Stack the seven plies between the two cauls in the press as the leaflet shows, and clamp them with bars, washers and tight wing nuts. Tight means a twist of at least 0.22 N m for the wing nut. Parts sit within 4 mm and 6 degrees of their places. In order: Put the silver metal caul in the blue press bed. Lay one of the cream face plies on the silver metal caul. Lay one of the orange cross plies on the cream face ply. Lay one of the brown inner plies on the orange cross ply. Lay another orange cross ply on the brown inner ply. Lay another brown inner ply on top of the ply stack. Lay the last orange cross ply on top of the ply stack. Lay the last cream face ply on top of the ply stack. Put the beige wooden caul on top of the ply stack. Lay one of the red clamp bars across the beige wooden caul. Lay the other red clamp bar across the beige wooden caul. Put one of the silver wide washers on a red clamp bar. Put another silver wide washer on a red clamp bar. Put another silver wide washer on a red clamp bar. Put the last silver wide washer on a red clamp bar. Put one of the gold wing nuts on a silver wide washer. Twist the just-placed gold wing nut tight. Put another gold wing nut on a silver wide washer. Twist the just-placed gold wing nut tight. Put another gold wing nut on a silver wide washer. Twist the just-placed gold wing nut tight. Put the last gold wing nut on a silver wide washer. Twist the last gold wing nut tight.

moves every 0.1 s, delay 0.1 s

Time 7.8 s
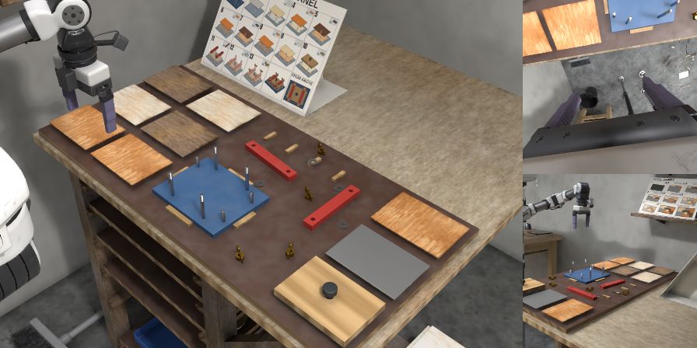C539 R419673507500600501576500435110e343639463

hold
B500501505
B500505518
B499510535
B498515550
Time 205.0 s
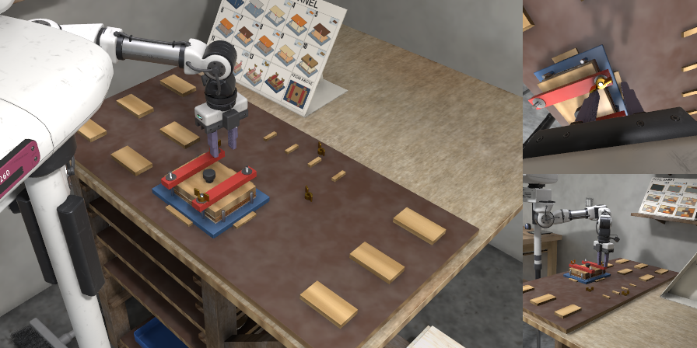C539 R479715538501600501578499563040e388650537

R487500525500495500500
R498500525500496500500
R508500521500496500500
R518500512501496500500
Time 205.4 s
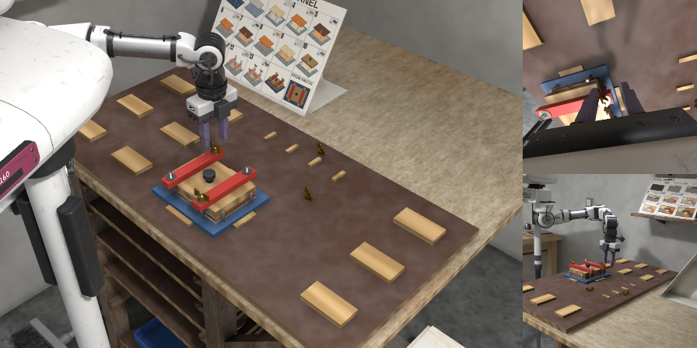C539 R477715547501600500573499568041e387651537

R523500502501496500500
R523500490501496500500e524497504
R519500482500496500500e517494502
R510500477500496500500e510496501
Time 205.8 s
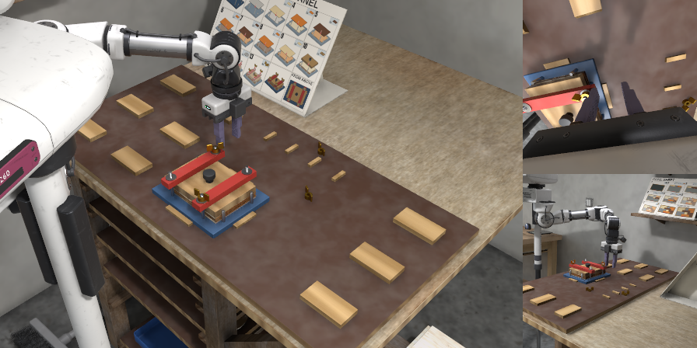C539 R485715546500600501570499572040e394651539

R500501477500496500500e500497499
R489500482500496500500e489498498
R480500490500495500500e480497496
R475499501500495500500
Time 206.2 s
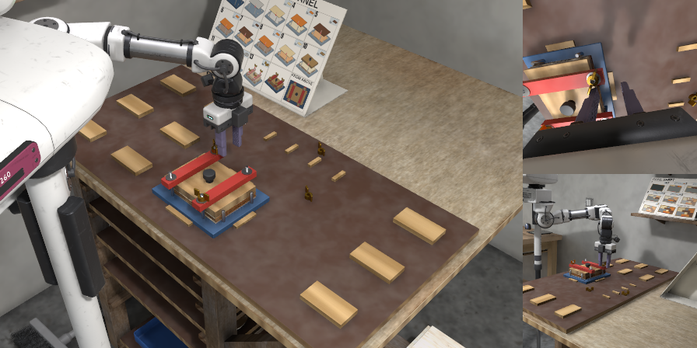C539 R484715538500600501565499576039e394650538

R474500511499496500500
R479500520499496500500
R487499522500496501494
R499495503
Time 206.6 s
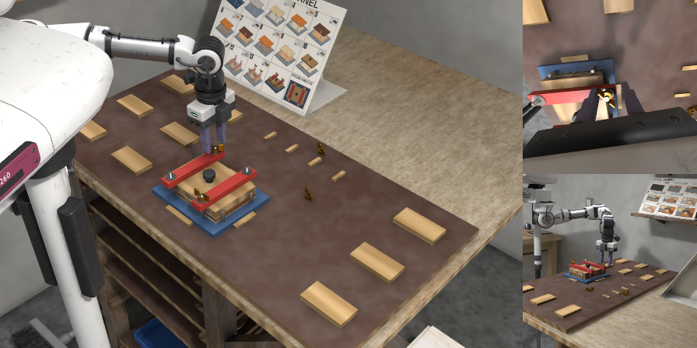C539 R475715543501600501560499580040e385650536

R507491482
R507492480
hold
hold
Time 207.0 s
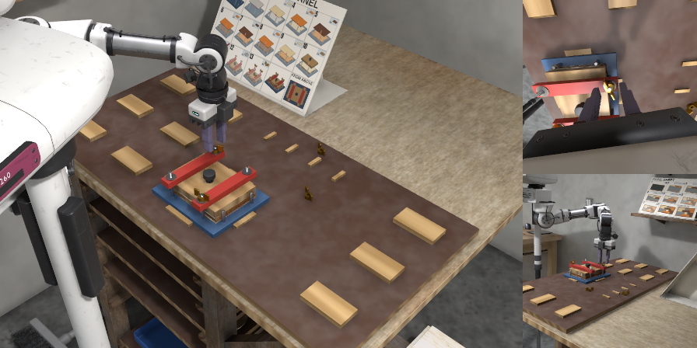C539 R476712538500600502559499580034e386648536

hold
R500500500500499500500
hold
hold
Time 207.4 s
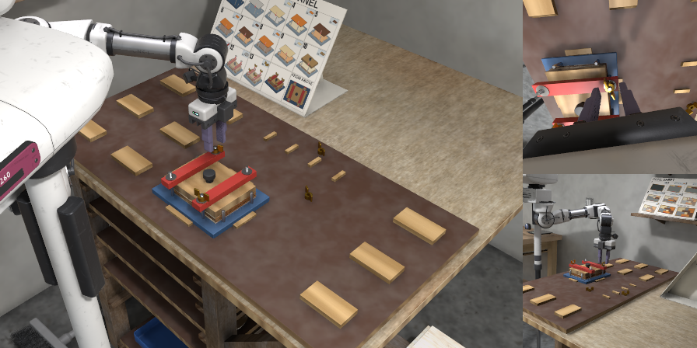C539 R476712538500600501559499581034e386648536

R500500500500500500466
hold
hold
hold
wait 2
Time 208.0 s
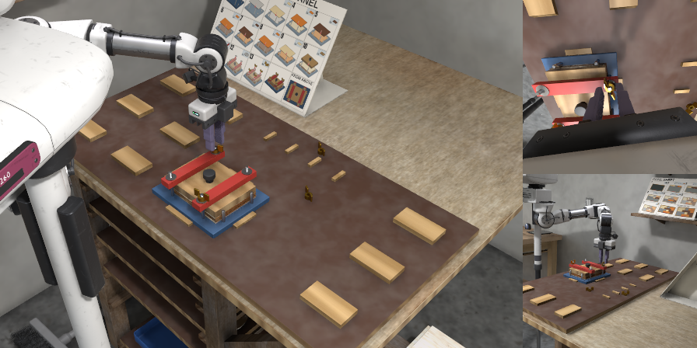C539 R476712538500600501559499581016e386648536

hold
hold
R500500500500504500500
R500500500500523500500e499500500
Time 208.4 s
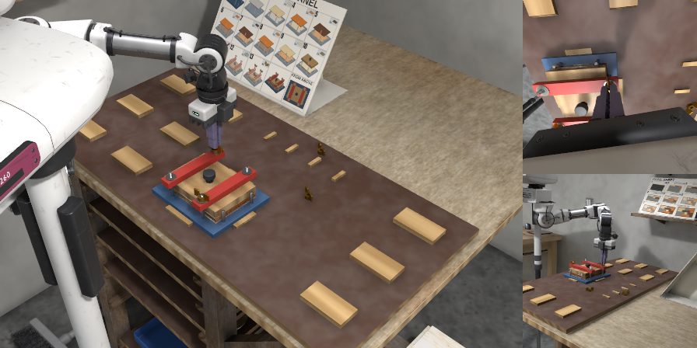C539 R476712538500600501559499581003e386648536

R500501500500544500500
R500501500500555500500e500507501
R500501500500557501500
R500501500500558501500
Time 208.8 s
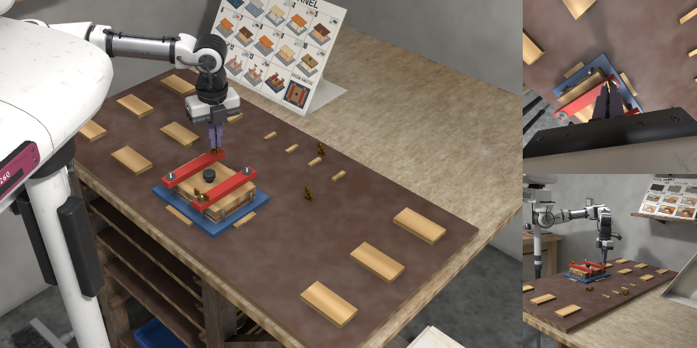C539 R476712538500600501595499531003e386650537

R500501500500554501500e501507502
R500501500500535500500
hold
hold
